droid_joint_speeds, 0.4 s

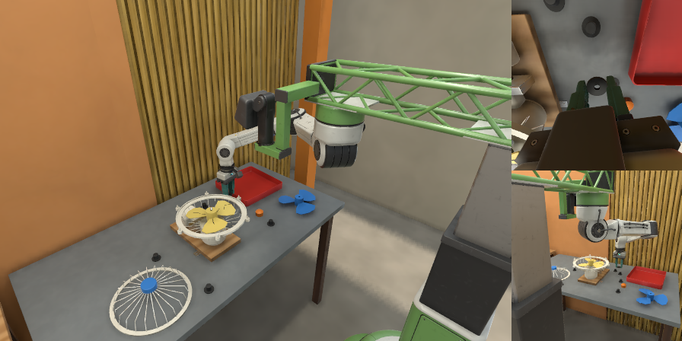R joints 39 86 -111 81 -90 69 -146, 843 21 108, -1 0 -100, 15 -99 0, 30. Torso joints 449. Base. Camera -91 765 873, 62 -62 -48, -71 -71 -1

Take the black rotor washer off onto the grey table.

[-0.08, -0.28, -0.14, -0.34, -0.12, -0.21, -0.17, 1.00, 0.000, 0.000, 0.000, 0.000]
